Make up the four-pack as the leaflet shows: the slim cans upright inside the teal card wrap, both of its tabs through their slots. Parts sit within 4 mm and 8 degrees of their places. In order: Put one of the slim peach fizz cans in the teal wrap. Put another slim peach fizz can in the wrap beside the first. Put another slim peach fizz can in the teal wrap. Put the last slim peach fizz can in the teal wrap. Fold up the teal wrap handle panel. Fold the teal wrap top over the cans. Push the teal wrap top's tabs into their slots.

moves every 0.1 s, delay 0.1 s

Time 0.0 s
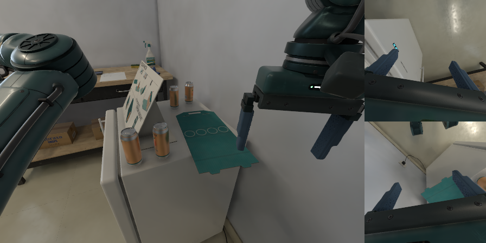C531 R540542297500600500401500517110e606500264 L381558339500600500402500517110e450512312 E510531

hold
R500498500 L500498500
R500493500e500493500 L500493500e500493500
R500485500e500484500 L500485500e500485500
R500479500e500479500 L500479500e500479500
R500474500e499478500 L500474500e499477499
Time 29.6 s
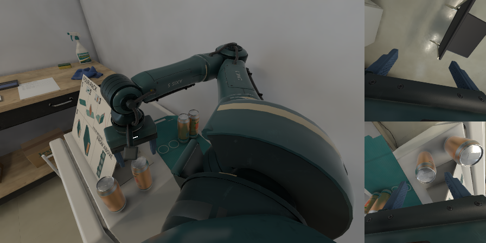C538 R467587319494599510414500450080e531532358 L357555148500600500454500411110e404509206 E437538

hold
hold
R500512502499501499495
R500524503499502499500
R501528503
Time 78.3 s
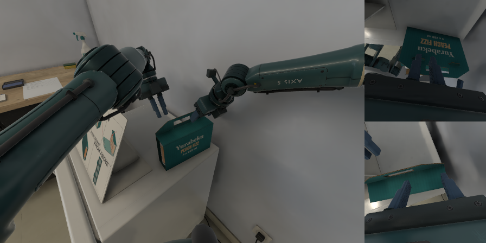C538 R518579360474587543585500552074e588510291 L480581369531590470582491556026e469524311 E507538

R515479476486500492536 L483482522514500508540
R515480477487500492500 L488487517510500506540
R512483481489500493500 L494493510505500504540
R509488486491500494500e496490496 L497498503502500502540
R505494493 L500501500500500500540
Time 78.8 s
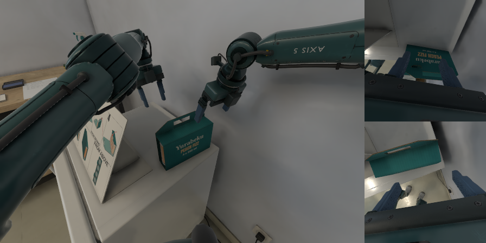C538 R525570349486596523585500553110e588504287 L474575376521596484583491555071e469520310 E507538

R502498498 L500500500500500500539
R500500500 L500501500
hold
hold
hold
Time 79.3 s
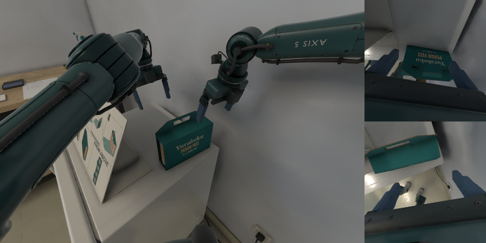C538 R526569349487597522585500553110e588504287 L474576376521596484583491555110e469520310 E507538

hold
hold
hold
hold
hold
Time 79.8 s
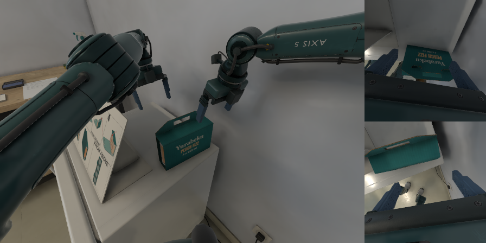C538 R526569349487597522585500553110e588504287 L474576376521596484583491555110e469520310 E507538

hold
hold
hold
hold
hold
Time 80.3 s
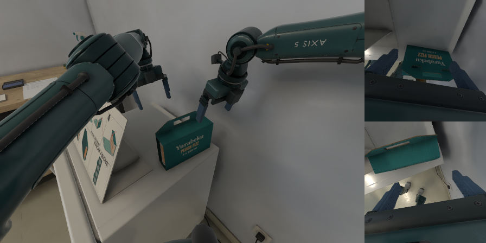C538 R526569349487597522585500553110e588504287 L474576376521596484583491555110e469520310 E507538

done
